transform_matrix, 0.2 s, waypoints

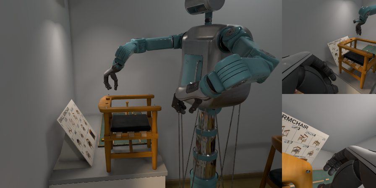R 528 -170 1132, -14 -10 -99, 60 -80 0, 31, tips 15 24 125, 24 70 126, 6 70 126. L 404 493 1174, -29 -53 -80, -83 55 -7, 8, tips 15 -35 124, 24 -58 125, 6 -59 125. Base. Camera 759 1133 1387, -29 -93 -22, -95 30 -1
right matrix: 0.791 0.597 -0.136 0.528 0.589 -0.803 -0.095 -0.170 -0.166 -0.005 -0.986 1.132; gripper: 0.031; thumb: 0.015 0.024 0.125; index: 0.024 0.070 0.126; middle: 0.006 0.070 0.126
left matrix: -0.470 -0.835 -0.287 0.404 -0.645 0.547 -0.534 0.493 0.603 -0.066 -0.795 1.174; gripper: 0.008; thumb: 0.015 -0.035 0.124; index: 0.024 -0.058 0.125; middle: 0.006 -0.059 0.125
base: 0.000 0.000 0.000

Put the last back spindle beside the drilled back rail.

right matrix: 0.843 0.517 -0.149 0.504 0.509 -0.856 -0.089 -0.225 -0.174 -0.001 -0.985 1.132; index: 0.023 0.070 0.126
left matrix: -0.470 -0.835 -0.287 0.404 -0.645 0.547 -0.533 0.493 0.602 -0.065 -0.796 1.174
